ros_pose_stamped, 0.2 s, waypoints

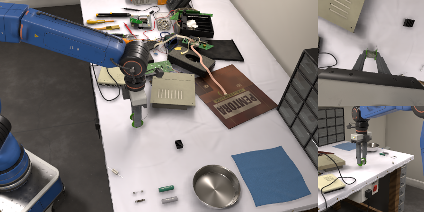R 538 -637 44, 0 -1 -100, -70 -72 1, 37. Camera -97 -1070 928, 60 33 -73, 51 -86 4
pose: {position: {x: 0.5379, y: -0.6368, z: 0.0436}, orientation: {x: 0.926, y: -0.377, z: 0.003, w: 0.005}}
gripper: {position: 0.0375}

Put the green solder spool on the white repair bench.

pose: {position: {x: 0.5383, y: -0.6358, z: 0.0308}, orientation: {x: 0.926, y: -0.377, z: 0.004, w: 0.004}}
gripper: {position: 0.0326}
